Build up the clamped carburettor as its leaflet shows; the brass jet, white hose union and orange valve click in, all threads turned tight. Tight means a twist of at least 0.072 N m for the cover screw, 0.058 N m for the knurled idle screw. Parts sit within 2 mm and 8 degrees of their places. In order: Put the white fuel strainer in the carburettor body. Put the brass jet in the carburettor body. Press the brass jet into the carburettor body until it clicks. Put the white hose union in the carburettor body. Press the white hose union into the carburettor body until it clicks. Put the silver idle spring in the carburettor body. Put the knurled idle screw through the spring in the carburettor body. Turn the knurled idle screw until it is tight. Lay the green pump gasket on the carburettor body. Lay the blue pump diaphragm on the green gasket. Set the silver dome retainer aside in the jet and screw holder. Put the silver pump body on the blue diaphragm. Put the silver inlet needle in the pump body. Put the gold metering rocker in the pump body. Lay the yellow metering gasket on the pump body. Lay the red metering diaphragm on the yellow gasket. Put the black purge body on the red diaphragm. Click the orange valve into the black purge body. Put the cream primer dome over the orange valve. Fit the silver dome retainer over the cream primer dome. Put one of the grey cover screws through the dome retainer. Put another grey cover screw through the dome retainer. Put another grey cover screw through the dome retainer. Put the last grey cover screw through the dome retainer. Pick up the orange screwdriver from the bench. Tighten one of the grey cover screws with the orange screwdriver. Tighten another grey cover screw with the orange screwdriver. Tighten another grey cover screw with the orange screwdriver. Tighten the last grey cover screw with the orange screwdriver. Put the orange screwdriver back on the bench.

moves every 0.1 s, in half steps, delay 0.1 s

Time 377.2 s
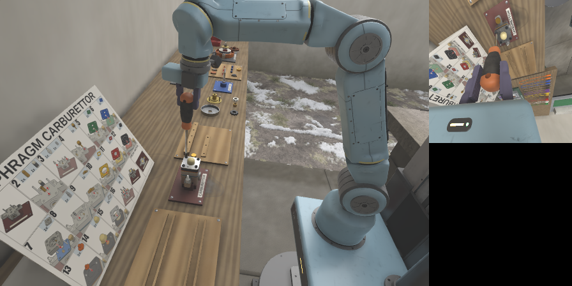C537 R490581389499600501592501461031e572532380

R490506489498602500500
R490506491498602501500
R487506493500604502500
R485506492500606500500
R484506498500606500500
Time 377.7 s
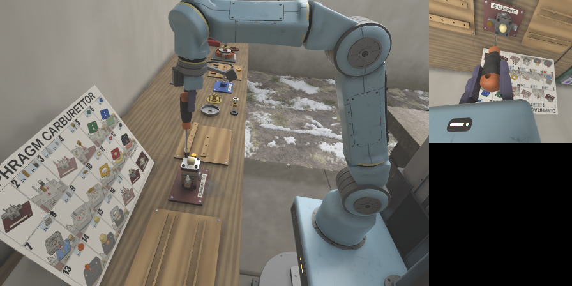C537 R488581386499600501522501403031e570533377

R484506500500606500500
R484506504500608502500
R484504506500612502500
R487504509500610500500
R487504509500608500500
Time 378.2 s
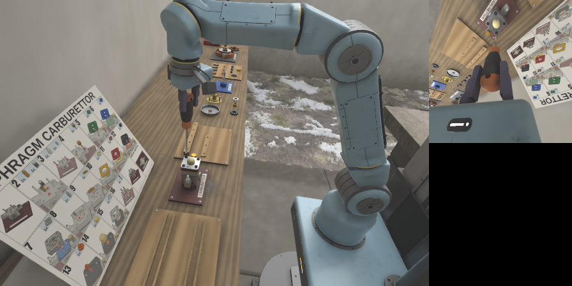C537 R484581386500600501430500429031e565535374

R491504512500610500500
R494504515500612502500
R497504514500610502500
R499504514500612500500
R501504515500612500500
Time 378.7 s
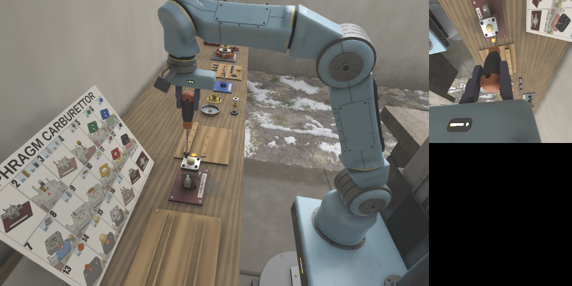C537 R482582389500600500402499521031e562536371

R505504514500608500500
R507504512500612500500
R510504509500610500500
R513504507500610500500e509496488
R513504505500612500500
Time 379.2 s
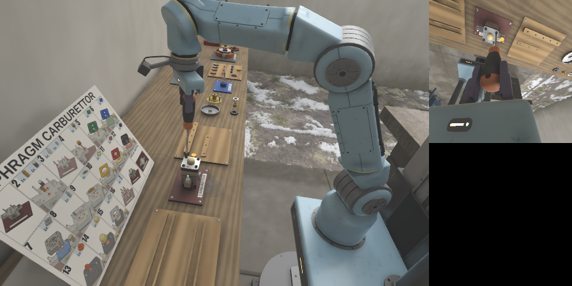C537 R484582392500600500467500594031e562537367

R512504501500612500500
R511504499500596500500
R507504498500568500500
R505504497500544500500
R503504497500538500500
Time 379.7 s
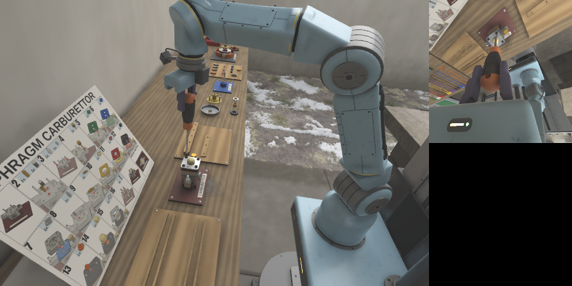C537 R487582393500600500551500586031e563536363

R503504497500536500500
R503504497500536500500
R503504497500536500500e499502481
R502500499500528500500e490508473
R500492498500510500500
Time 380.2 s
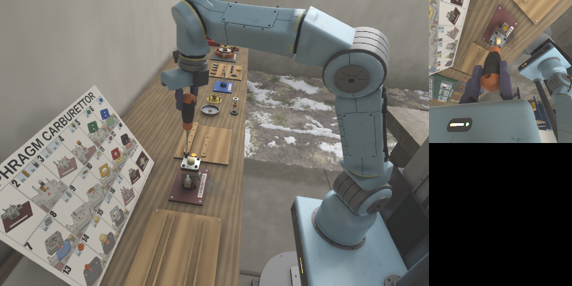C537 R488582392500600500576500564031e564536360

R496486499502478500500
R493490504500434502500
R488498505500404500500
R487498503502396500500
R486498499500392500500
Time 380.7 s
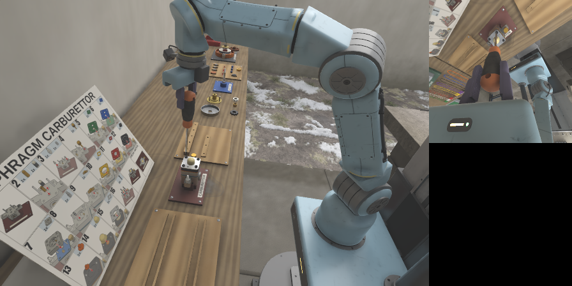C537 R487580393500600501548499588031e562537361

R486498499500390500500
R486500497500392500500
R488500491500390500500
R490500489500392500500
R493500488502392500500
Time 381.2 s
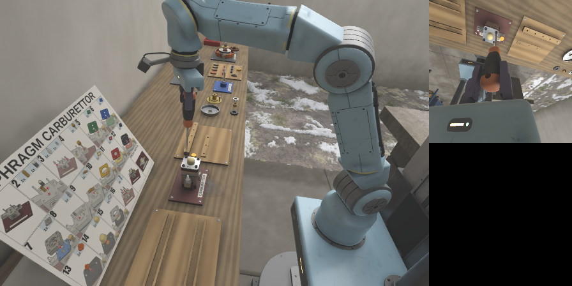C537 R483580392500600501450499587031e561537367

R495500486502394500500
R498500485500392500500
R501500486500392498500
R503500488502390499500
R505498487500392500500
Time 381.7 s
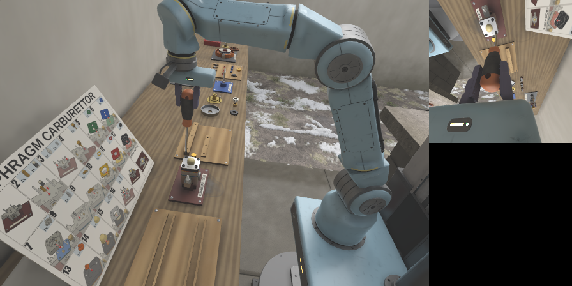C537 R482580389500600501400500504031e562536371

R509500488500394500500
R513500491500392500500
R512500493502390500500
R513500497502392500500
R515498498500396500500
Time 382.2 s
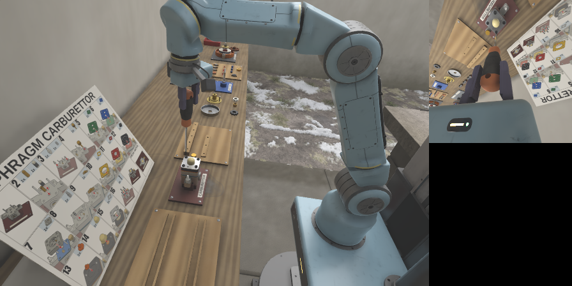C537 R484580386499600501445500417031e566535374

R515498499500396500500
R512500503502398500500
R511500507502396500500
R510500509500400500500
R510500511500400500500
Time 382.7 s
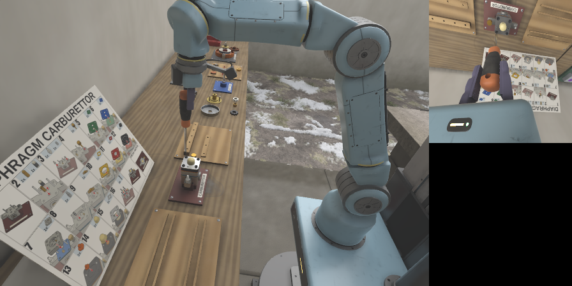C537 R488580386499600501538501407031e570533377

R508498510502400500500
R505498512502402500500
R503500513500404500500
R499500512500408500500
R497500512500410500500
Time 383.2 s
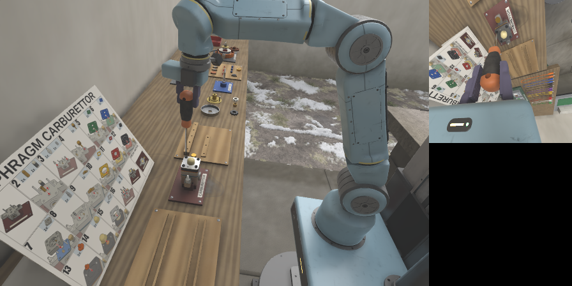C537 R490580389499600501597501474031e572532380

R495500511500410500500
R493500511500404500500
R494502509500416500500
R497510505500456500500
R500514502
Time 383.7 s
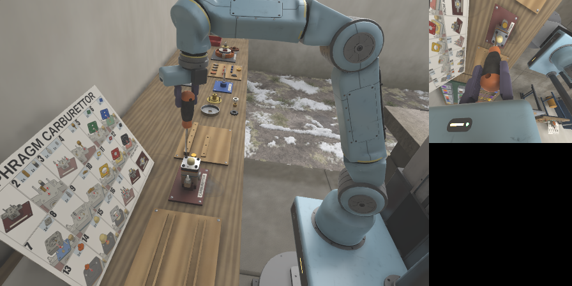C537 R488580392499600500584500555031e570533384

R500510498500498500500
hold
hold
R503504497500542498500
R506504491500584500500
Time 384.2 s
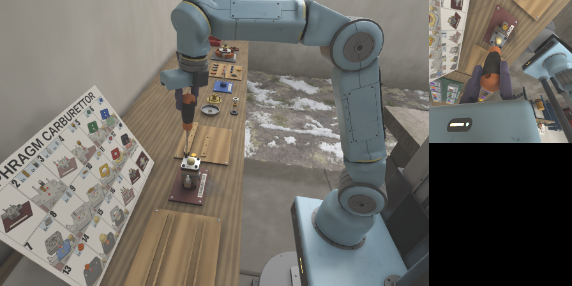C537 R488582392499600501580500560031e570533385

R505504487500600500500
R503504486498602500500
R501504488498600500500
R499504487500602500500
R496504484500602500500
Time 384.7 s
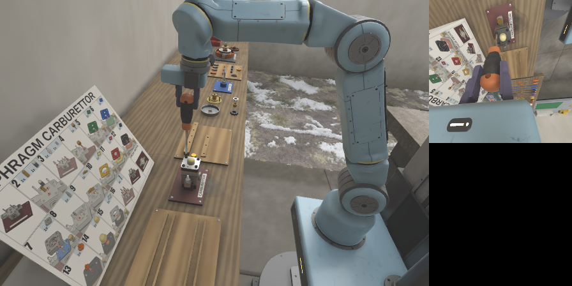C537 R490582389499600501598501479031e572532381

R493504486500604500500
R492504490498600501500
R490504491498602501500
R487504493500604500500
R485504494500604500500
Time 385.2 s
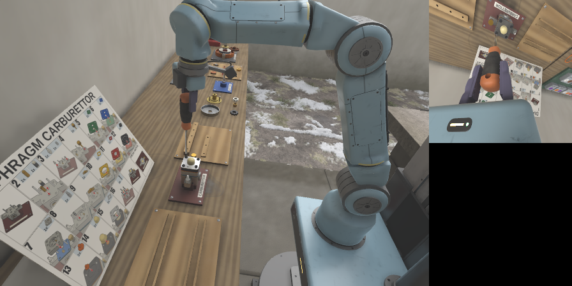C537 R488582386499600501541501409031e570533377

R484504498500606500500
R485504501500606502500
R485504502500608502500
R484504506500610502500
R485504509500610500500
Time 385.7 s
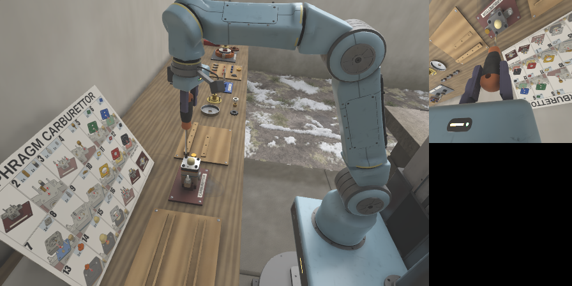C537 R485582386499600501447500415031e566534374

R489504512500610500500
R491504512500610502500
R492504515500610500500
R496504516500612500500
R501504515500612500500
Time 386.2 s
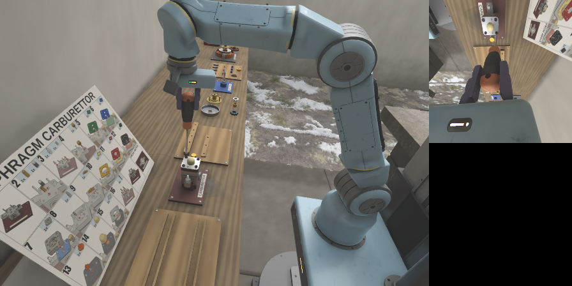C537 R482582388500600501400500500031e562536371

R502504515500612500500
R505504514500610500500
R507504512500610500500
R510504509500612500500
R511504507500612500500
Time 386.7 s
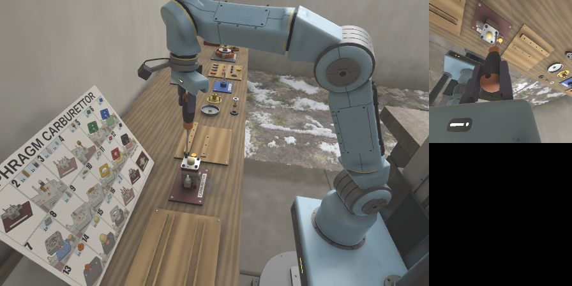C537 R483582392500600500448499585031e561537367

R513504505500612500500
R512504501500610500500
R513504499500608500500
R511504497500600500500
R510504494500594500500
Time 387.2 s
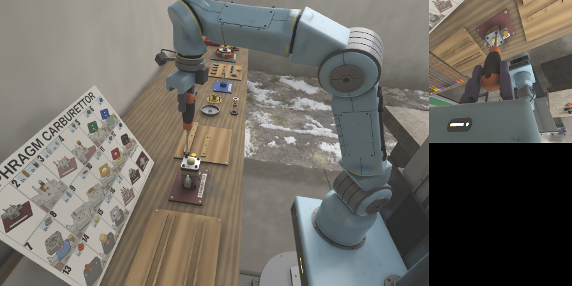C537 R487582393500600501544499590031e563537362

R505496495500562500500
R500488498500518500500
R495486503500466502500e497500505
R493494504500420502500
R487500503500398500500
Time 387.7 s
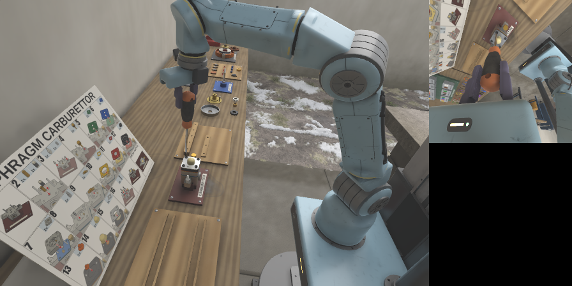C537 R488580392499600501571500571031e563537359

R487498503502394500500
R485498501500392500500
R486498497500392500500
R487500495500392500500
R490500489502392500500
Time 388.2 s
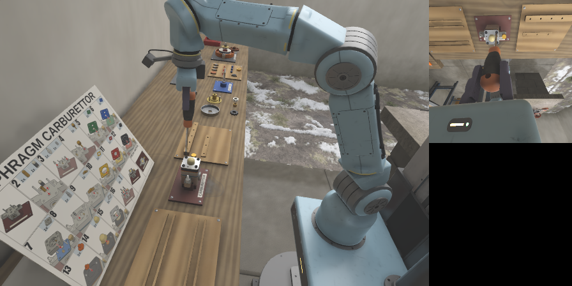C537 R484580393500600501480499598031e561537365

R492500490502392500500
R493500488500392498500
R495500486500394498500
R499500485500392500500
R501500486500390500500
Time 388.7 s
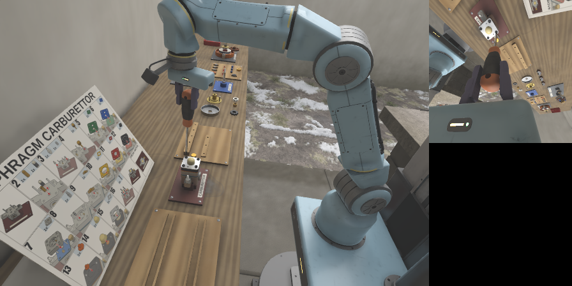C537 R482580390500600501407500536031e561537369

R505500487500394500500
R507500487500394500500
R511498490502392500500
R510500492502390500500
R512500493502392500500
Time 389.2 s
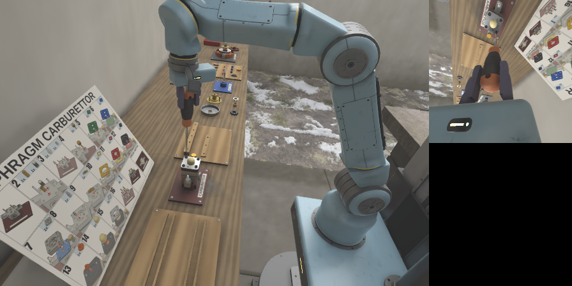C537 R484580386500600501421500439031e564535373

R514500495500396500500
R515498499500396500500
R514500503502396500500
R514500503502398500500
R513498505500398500500
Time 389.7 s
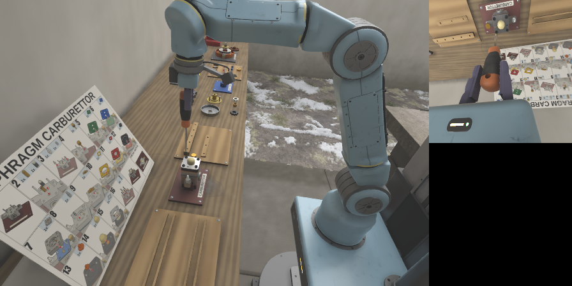C537 R487580386499600501507501400031e569533376

R510500509500400500500
R507500512500402500500
R505500512502400500500
R503500511502400500500
R501498513500400500500
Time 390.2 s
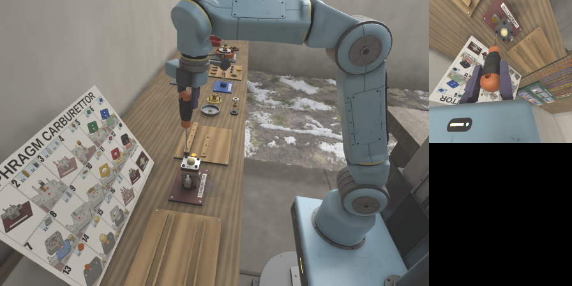C537 R489580388499600501585501447031e571532379

R499498514500402500500
R497500514500402500500
R495500511500400500500
R493502511500408500500
R495508505500444500500
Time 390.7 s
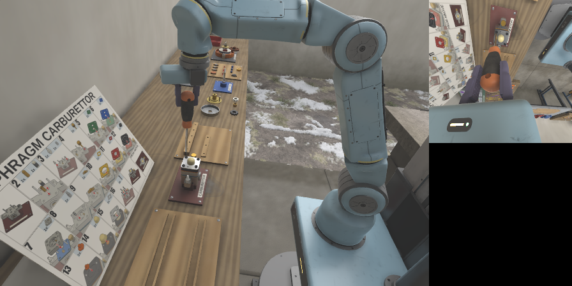C537 R489580391500600501593500537031e571533383

R498514501
R500512500500496500500
hold
hold
hold
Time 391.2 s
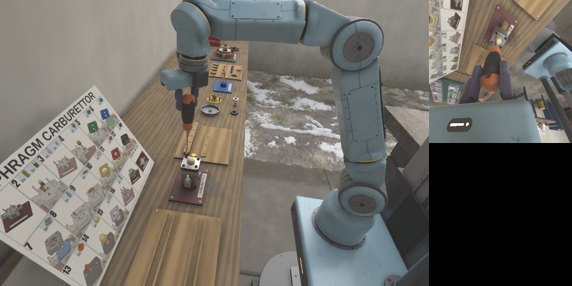C537 R488582392499600501580500559031e570533384

R503504497500542500500
R506504491500584500500
R505504487500602500500
R503504486500600500500
R501504488500602500500
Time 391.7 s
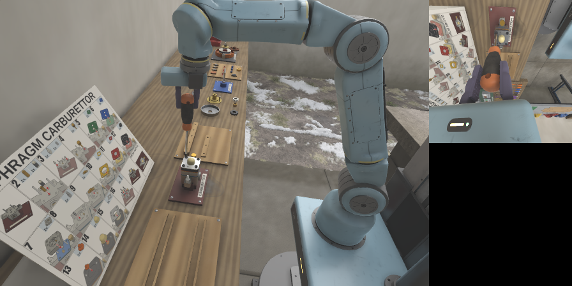C537 R490582390499600501600501506031e571533382

R499504487500604500500
R495504486500602500500
R493504488500600500500
R490504489500602500500
R490504491500600500500
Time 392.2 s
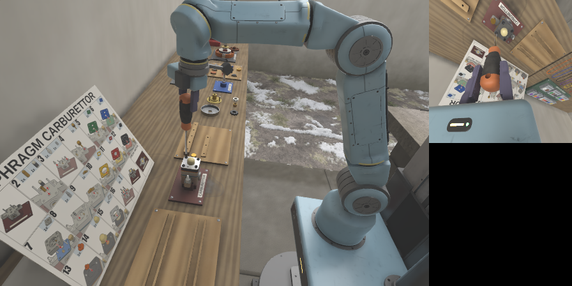C537 R489582387500600501570501429031e571532378

R487504493500604502500
R487504495500604502500
R484504498500606500500
R484504500500608500500
R485504502500608502500
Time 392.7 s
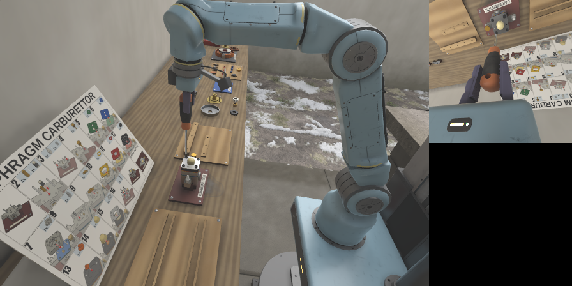C537 R486582385500600501474501403031e567534375

R486504507500610502500
R485504509500612500500
R489504512500612500500
R491504512500610502500
R495504513500610500500
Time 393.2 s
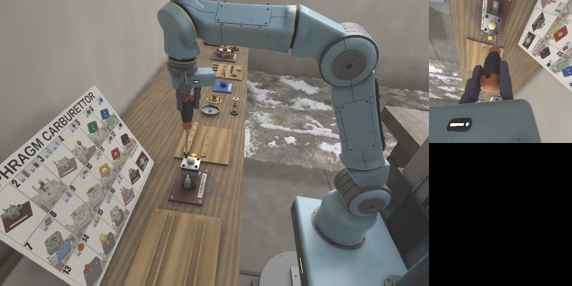C537 R483582387500600501404500471031e563536372

R496504516500612500500
R501504515500612500500
R502504515500610500500
R505504514500608500500
R507504512500610500500
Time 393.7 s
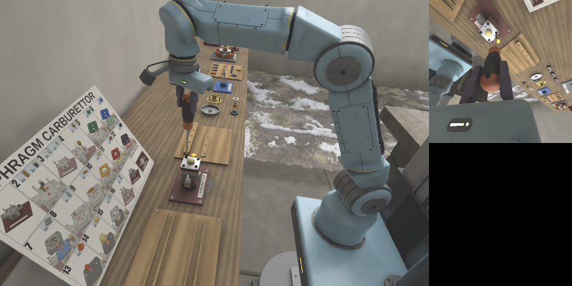C537 R483582391500600500425500566031e561537369

R510504509500612500500
R511504507500612500500
R511504505500612500500
R512504501500610500500
R513504497500610500500
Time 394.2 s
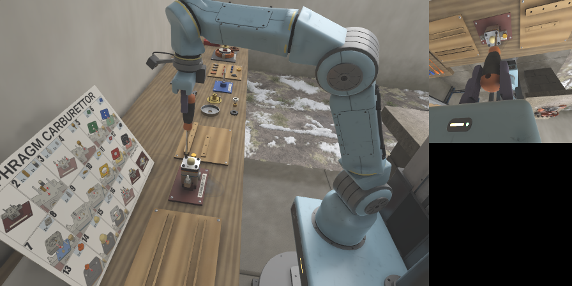C537 R486582393500600500518500598031e562537364

R514504495500610500500
R510502494500598500500
R505494495500552500500e497504479
R498486500500504500500e493506486
R495488503500460502500e495502503
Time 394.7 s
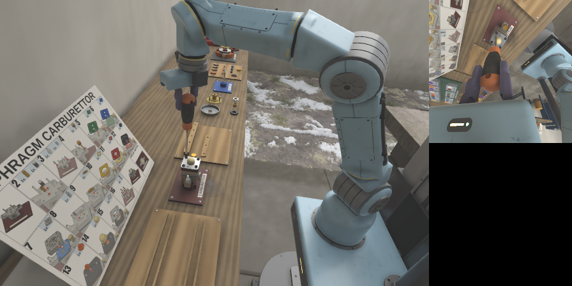C537 R488581392500600501578499562031e562537357

R493496504500430500500
R491498504500416500500
R487498503502402500500
R487500501502396500500
R486500497500394500500
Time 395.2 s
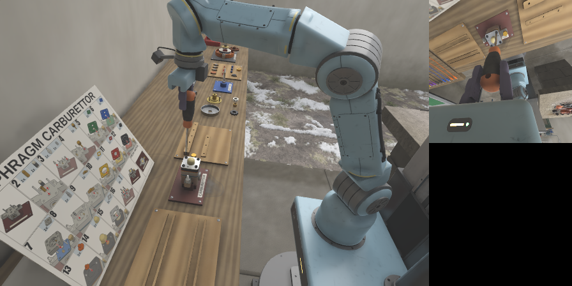C537 R486580393500600501517499599031e561537361

R487500495500392500500
R488500491500390500500
R490498489500390500500
R493498488500390500500
R495500486500394500500
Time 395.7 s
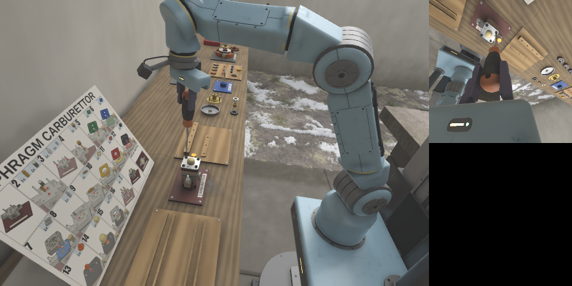C537 R482580391499600501424499565031e561537367

R498500485502394500500
R501500486502392500500
R505500487500392498500
R507500489500392498500
R507502489500402500500
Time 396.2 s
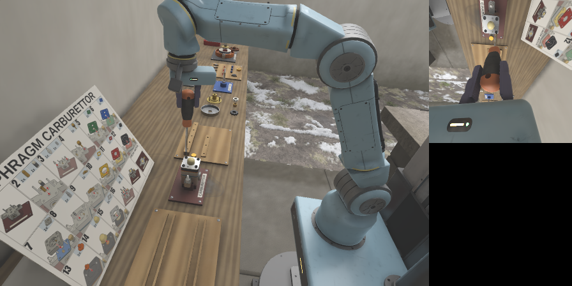C537 R483580387500600501404500471031e563536370

R506510493502440500500
R502516499502482500500
R500510498500498500500
hold
R498504500500500500500
hold
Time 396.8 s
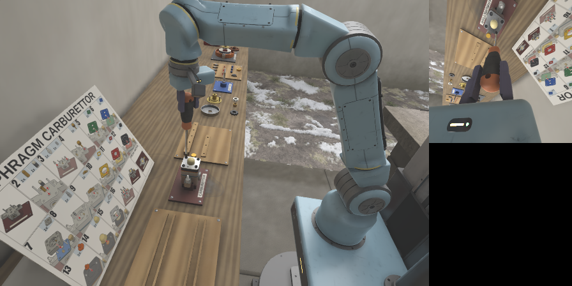C537 R484582386500600501421500438031e565535372

R498504501500504500500
R497502503500524500500
R497502505500542500500
R495502505500550500500
R495502505500550500500
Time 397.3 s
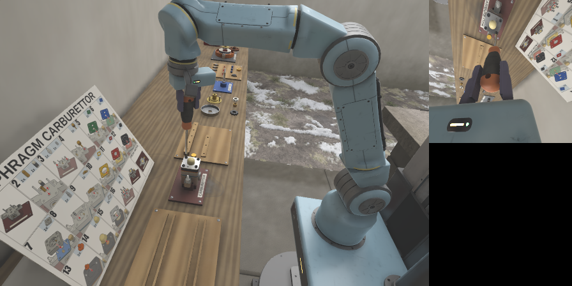C537 R483582387500600501413500451031e564536371

R497502505500550500500
R499502506500550502500
R499502506500550500500
R497502505500550500500
R498502508500550500500
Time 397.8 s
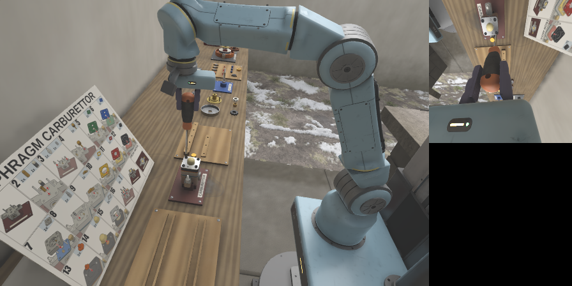C537 R482582388500600501400500500031e562536370

R500502508500550500500
R498502508500550500500
R500502506500550500500
R500502506500550500500
R502502507500550500500
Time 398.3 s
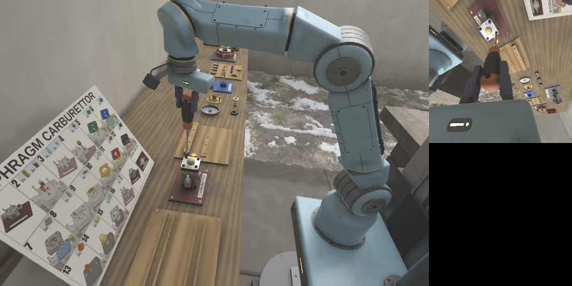C537 R482582390500600501411499545031e561537368

R500502506500550500500
R503502505500548500500
R503502505500550500500
R505502505500550502500
R505502505500548500500
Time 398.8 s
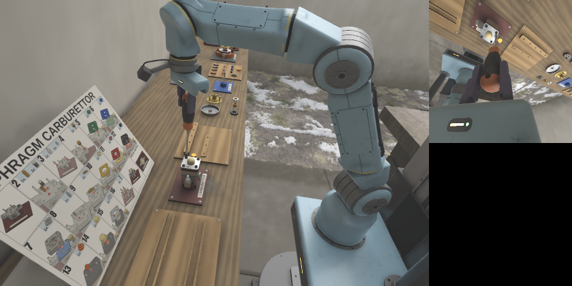C537 R483582391500600501437499578031e561537367

R503502505500548500500
R503502503500550500500
R505502503500550500500
R505502503500548502500
R506502501500550500500
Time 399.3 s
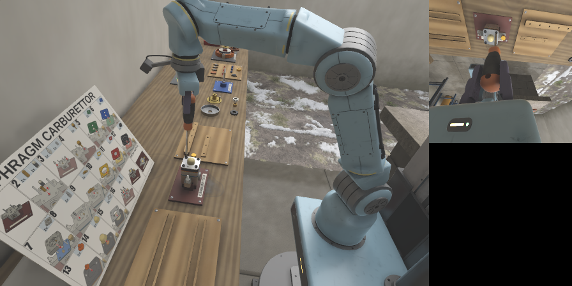C537 R484582393500600501483499598031e561537364

R506502501500550500500
R506502500500550500500
R506502500500548500500
R504500499500544500500
R502492500
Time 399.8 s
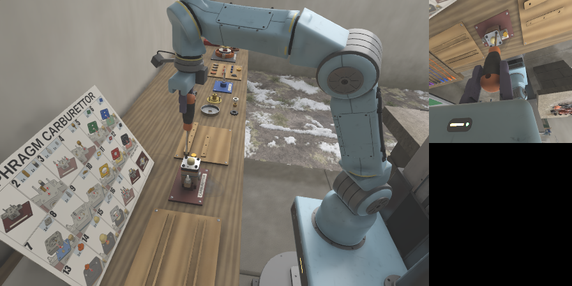C537 R486582393500600501528499596031e562537362

R500486500500500500500
R498484500500480502500
R496494499500468502500
R496500501500464500500
R496500501500464500500
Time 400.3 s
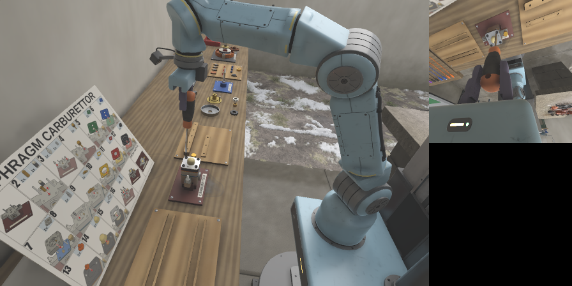C537 R486580393500600501518499598031e562537362

R496498499500464500500
R494498499500464500500
R494500499500448500500
R491500496502420500500
R490500491502400500500
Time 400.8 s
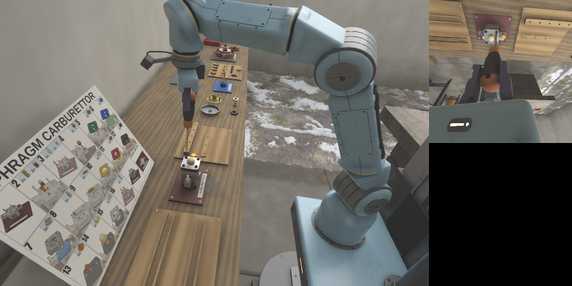C537 R484580393500600501475499597031e561537364

R490500489500392498500
R493500488500392498500
R495500486500392500500
R499498485500392500500
R501500486500392498500
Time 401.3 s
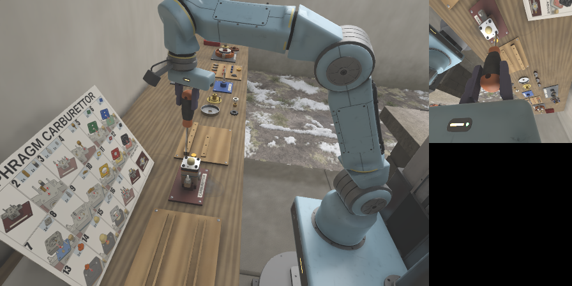C537 R482580390499600501408499540031e561537369

R503500486500392498500
R505500487500392500500
R509500490500392500500
R511500490502392500500
R512500493502392500500
